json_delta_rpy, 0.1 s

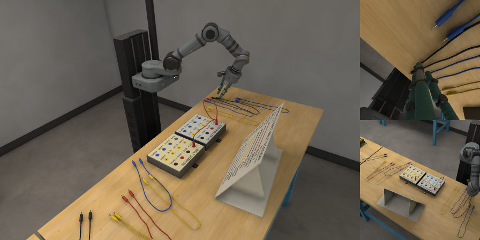R 460 207 45, -42 -2 -91, 91 5 -42, 24. Base. Camera 1135 -1095 832, -52 65 -56, 80 59 -5

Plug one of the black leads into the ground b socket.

{"arm": {"position": {"x": 1.4, "y": 2.5, "z": -5.2}, "rotation": {"roll": 0.0, "pitch": 0.7, "yaw": 1.4}}}
